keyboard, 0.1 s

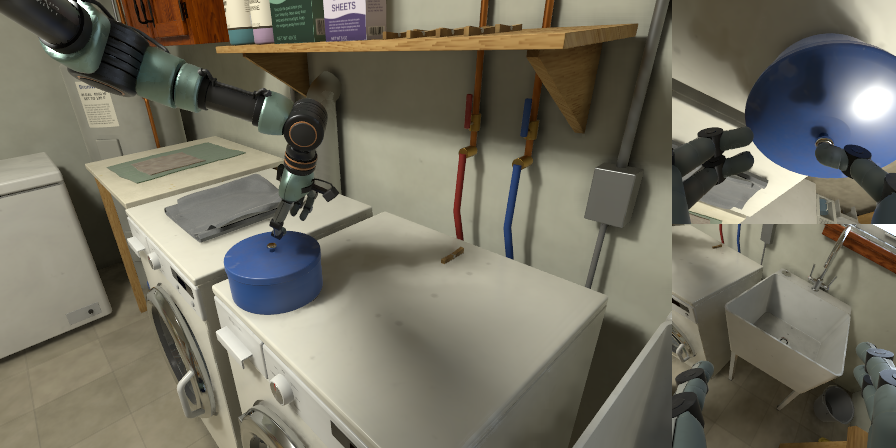R 159 179 -166, 51 54 67, 86 -35 -37, 126, tips 0 -75 146, 12 74 147, -12 74 147. L -119 360 761, -25 93 27, -43 14 -89, 50, tips 0 34 131, 12 -33 132, -12 -33 132. Camera 492, -3 43 90, 100 6 0

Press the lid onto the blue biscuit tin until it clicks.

L> d9 r3 w8
